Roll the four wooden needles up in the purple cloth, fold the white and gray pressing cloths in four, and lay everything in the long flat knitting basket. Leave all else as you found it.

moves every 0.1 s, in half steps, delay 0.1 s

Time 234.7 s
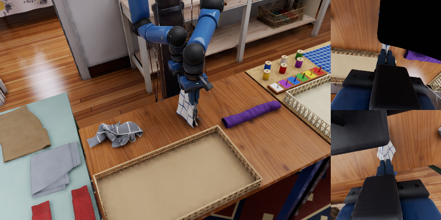C544 R505683474508598482407501464006e460646546 L514684450500600500593500536007e540617522

hold
hold
hold
hold
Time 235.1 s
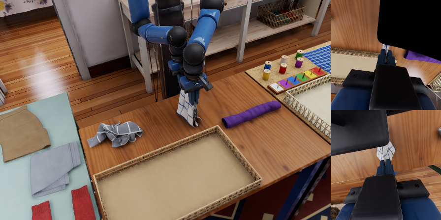C544 R505683474508598482407501464006e460646546 L514684450500600500593500536007e540617522

R502504497500498500500 L502504497500498500500
R507500498500490500500 L516500502499490502500
R514496498499480502500 L531498505498480503500
R520494500498476503500 L537496507498476503500
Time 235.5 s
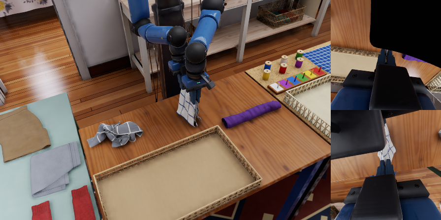C544 R506682473509598482410500457006e460646546 L517683451499600499590502543007e543620525

R520496500496476505500 L537496510498476503500
R520496500498476503500 L539498511498476503500
R520496500498476503500 L537498510498476503500
R521496498498476503500 L537498510499476502500
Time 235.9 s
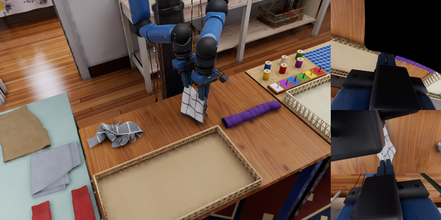C544 R510681474509598482419496441006e461646544 L526681454497600496581505559007e548627531

R523498499498476503500 L536498512499476502500
R524498498498476503500 L536498512498476503500
R524498498498476503500 L537498510498476503500
R526498499498476503500 L538498513498476503500
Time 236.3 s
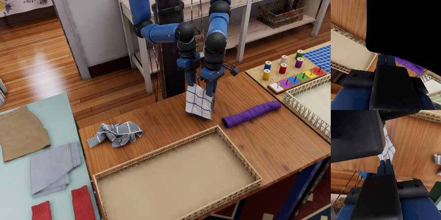C544 R515679474510598481432493427005e463646542 L534680457496600493568508573007e552631536

R526498499498476503500 L538500513498476503500
R526500499498476503500 L538500513498476503500
R526500499499476502500 L538500513498476503500
R528500499497476500500 L538502513499476502500
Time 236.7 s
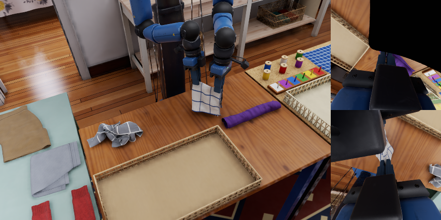C544 R521678474511598482447491416005e465646539 L542679461494599490553512584007e556635542

R528500499496476502500 L538502513499476502500
R528502499498476503500 L536502515498478503500
R530502500498476503500 L539504514498476503500
R531502498496476502500 L539504514496476502500
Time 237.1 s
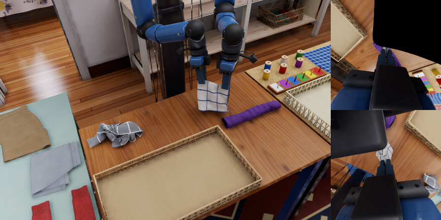C544 R528678475513597481466487407005e467646537 L551678466495599487534514593007e559638548

R531504498494476501500 L538504513494476501500
R532504497493476500500 L538504516493474500500
R534502498493476500500 L538504516493474500500
R536502499493474500500 L538504516494476498500
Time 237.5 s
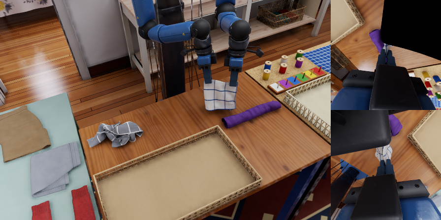C544 R534678475516596479481482403005e469645536 L559678469497598481518519596007e561641555

R537504497493474500500 L538504516494476498500
R538504496493476500500 L540504517494474501500
R540502497493476500500 L540504517494474501500
R540504497493474500500 L539504519493476500500
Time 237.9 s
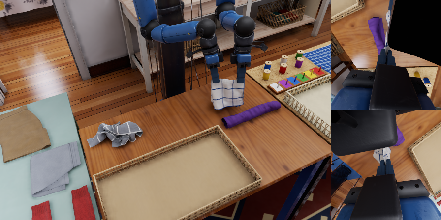C544 R542678475520595477500477403005e472645534 L567678474502597476499524597007e563643562

R540504497493474500500 L539504519493476500500
R541502498493474500500 L539504519493474500500
R542502497496474499500 L539504521494474498500
R544504498496476499500 L539504521494476498500
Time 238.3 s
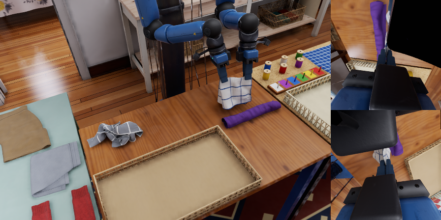C544 R551678475525594477520472406005e476644532 L576678479507596472481529594007e563644569

R545504496493476500500 L539504519494476501500
R545506496493474500500 L539506521494474501500
R542504497493476500500 L537504520493476500500
R526504499496486499500 L522504511496486499500
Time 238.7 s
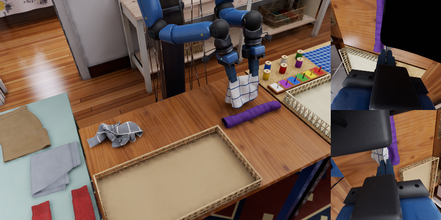C544 R560678474529593478537467413005e481643529 L584678484512594468463534587007e563645575

R510502497
hold
hold
hold
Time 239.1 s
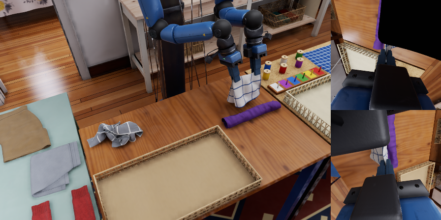C544 R561678474530593477538466414005e481643529 L585678484513594468462535586007e563645576

L501504498
hold
hold
hold
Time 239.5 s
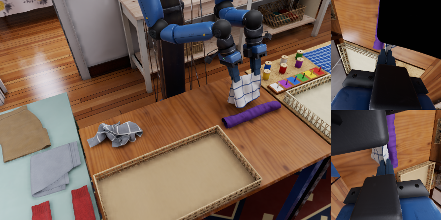C544 R561678474530593477538466414005e481643529 L585678484513594468462534586007e563645576

hold
hold
hold
hold
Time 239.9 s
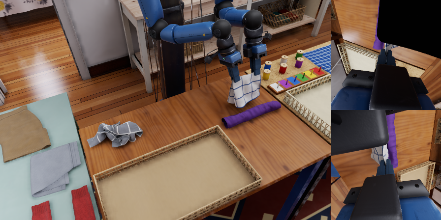C544 R561678474530593477538467414005e481643529 L585678484513594468462534586007e563645576

hold
hold
hold
hold
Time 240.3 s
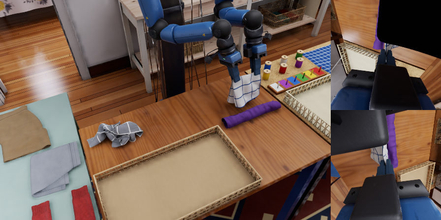C544 R561678474530593477538466414005e481643529 L585678484513594468462534586007e563645576

hold
hold
hold
R501504498490500497500 L501504498491500496500
R501506498480500493500 L501504498482500491500
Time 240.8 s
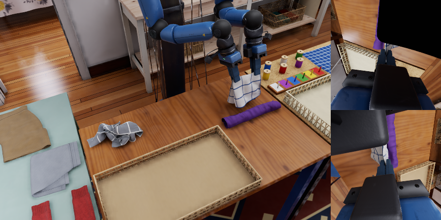C544 R561678474531592476538465414005e480643530 L585678484514593467462536585007e563646577

R500506503479500492500 L499506502477500491500
R499506504478500489500 L498506503477500491500
R499508504478500489500 L498508503477500491500
R498510503479500492500 L498510503479500492500
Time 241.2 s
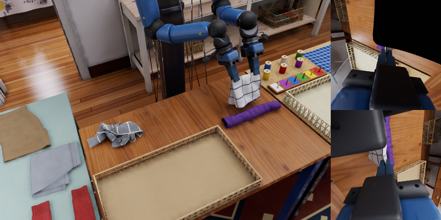C544 R561679475537585462535449421005e473645536 L585679485520585452465552578007e561646589

R498512506483500493500 L498514506485500494500
R497516510489500494500 L498516509489500494495
R495520514492500497500 L496518512491500496500
R494522515492500497500 L494520515492500497500
